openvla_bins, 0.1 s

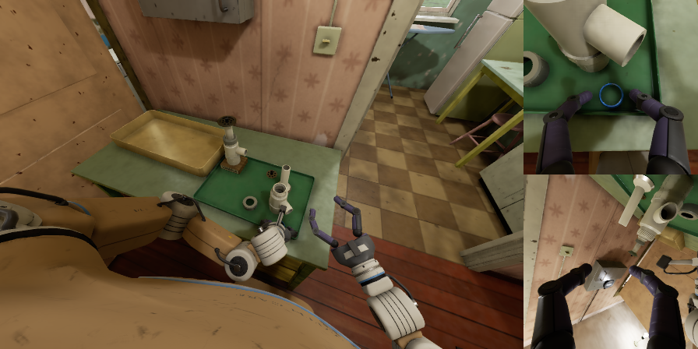R 174 89 474, -32 -73 61, -86 49 13, 56, tips 0 -37 146, 0 36 147. L 64 186 634, 20 9 98, 94 27 -22, 56, tips 0 36 146, 0 -36 147. Base. Head 21 50. Camera 626, 0 -64 -77

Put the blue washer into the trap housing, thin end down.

128 128 128 128 128 128 113 128 128 128 128 128 128 128 128 128 128 128 128 113 128 128 128 128 128 128 128 128 128 128 128
